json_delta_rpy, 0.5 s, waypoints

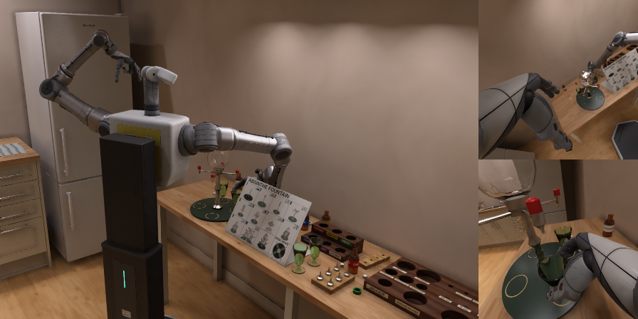R 586 -161 909, -54 44 -72, 64 77 0, 69, tips 12 8 134, 26 93 136, 7 93 135, -11 43 71. L 343 353 1523, -9 -15 -98, -85 53 0, 99, tips 9 6 133, 26 -109 135, 7 -109 135, -11 -44 72. Base. Camera -1351 -1042 1782, 87 39 -30, 42 -91 3

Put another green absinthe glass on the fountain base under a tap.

{"right": {"position": {"x": 36.2, "y": -30.3, "z": 71.6}, "grip": 0.67, "thumb": {"thumb_x": -0.4, "thumb_y": -0.5, "thumb_z": 0.1}, "index": {"index_x": 0.0, "index_y": 0.2, "index_z": 0.0}, "middle": {"middle_x": 0.0, "middle_y": 0.2, "middle_z": 0.0}, "ring": {"ring_x": 0.0, "ring_y": 0.4, "ring_z": -0.5}}, "left": {"position": {"x": 0.1, "y": -0.1, "z": 0.1}, "thumb": {"thumb_x": -0.5, "thumb_y": 0.6, "thumb_z": 0.0}, "index": {"index_x": 0.1, "index_y": 0.0, "index_z": 0.0}, "middle": {"middle_x": 0.0, "middle_y": 0.2, "middle_z": 0.0}, "ring": {"ring_x": 0.0, "ring_y": 0.0, "ring_z": 0.1}}}
